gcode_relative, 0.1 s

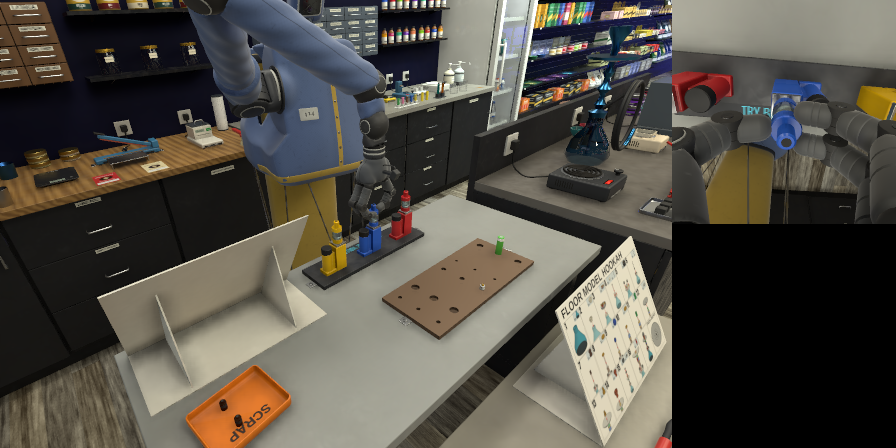R 542 -27 135, 0 0 -100, 24 -97 0, 17, tips 0 -22 158, 15 18 160, -15 19 159. Base. Camera 1379 -538 640, -80 37 -48, 44 89 -5

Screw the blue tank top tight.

G91 G1 X0.0 Y0.0 Z0.0 A-0.1 B-0.2 C-10.2 S2.2
